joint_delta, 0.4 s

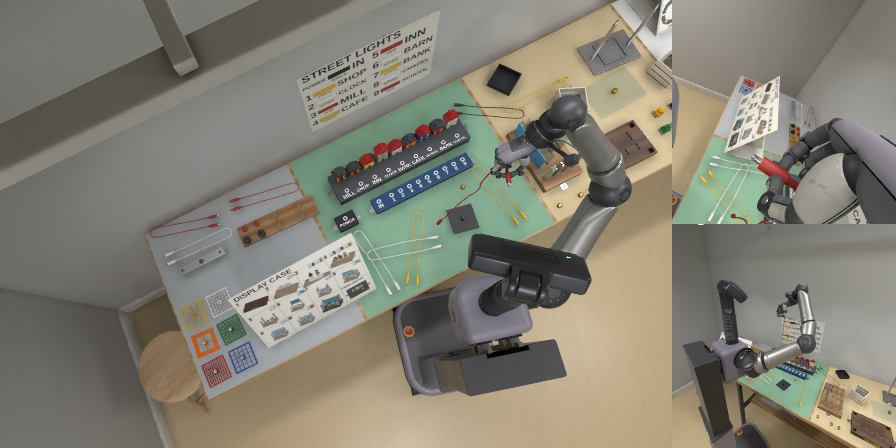R joints 122 44 116 84 -33 -105 -2, 319 -86 586, -32 4 -95, 13 99 0, 2, tips 16 28 90, 16 46 91, 5 38 53, -8 37 47. Torso joints 826. Base. Camera -26 290 1687, 28 3 -96, -20 -98 -9

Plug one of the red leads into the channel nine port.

R500499500499499500500498t501510495i502491495m500500500r500500500 B523485406
